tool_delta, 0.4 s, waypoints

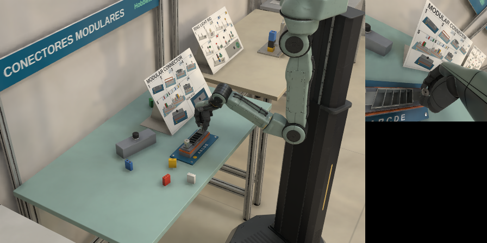R 88 1253 1873, 0 100 0, -45 0 89, 14, tips 19 39 148, 30 74 149, 8 70 149, -13 51 68. Base. Camera 1335, 0 55 84, 100 1 0

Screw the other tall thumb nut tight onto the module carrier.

R500502499500500515486t506535485i498483494m500487494r500499500 B500500500
